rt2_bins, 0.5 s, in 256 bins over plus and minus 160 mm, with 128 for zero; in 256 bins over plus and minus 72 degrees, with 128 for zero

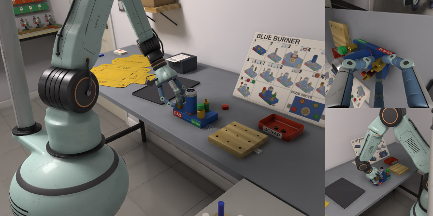R 377 -44 916, -4 -55 -83, 50 71 -49, 25, tips 0 -20 146, 17 6 145, -20 12 144. Base. Camera -367 -664 1404, 64 61 -46, 65 -75 -9

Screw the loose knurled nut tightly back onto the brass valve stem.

0 128 128 128 149 77 36 237 128 128 128 127 127 127 128 128 128 128 128 128
